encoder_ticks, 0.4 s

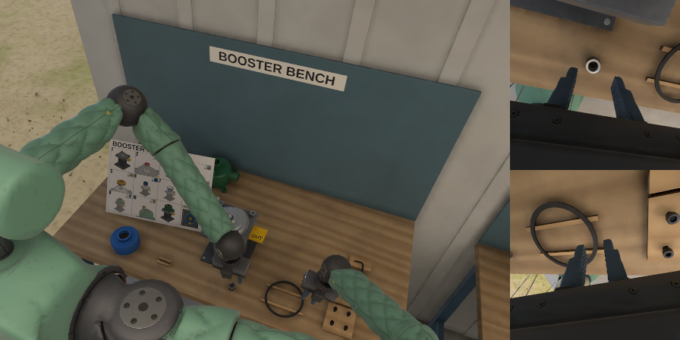R joints 85 85 -121 117 -94 51 -151, 516 -504 805, 0 26 -97, 0 -97 -26, 24. L joints 95 -8 -126 107 77 -56 119, 489 -245 818, 9 0 -100, -1 -100 0, 48. Torso joints 754. Base. Camera -151 -510 1997, 68 22 -70, 34 -94 4
3021,3014,676,3378,983,2628,329,24,3127,1960,620,3267,2928,1409,3396,48,754,0,0,2048

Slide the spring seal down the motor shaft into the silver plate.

3019,3013,675,3377,983,2626,329,24,3105,1969,626,3261,2910,1394,3394,48,755,0,0,2048
